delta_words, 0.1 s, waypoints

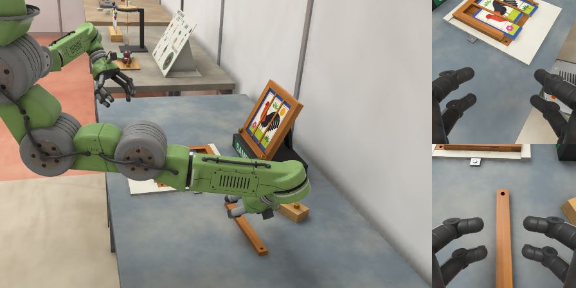R 119 650 970, -25 71 66, 93 0 35, 41, tips 18 -28 130, 18 28 130, -18 28 131, -18 -28 130. L -294 565 1460, 51 71 -49, -69 0 -73, 70, tips 18 43 145, 18 -43 145, -18 -43 145, -18 42 146. Base. Camera 1510, 3 44 90, 100 -7 0

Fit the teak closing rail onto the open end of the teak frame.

R left 2 down 20 away 2 cw 1 open 1t500500500i500500500m500500500r500499500 L right 1 tipaway 0 close 1t500500500i500500499m500501500r500499500 B500499500
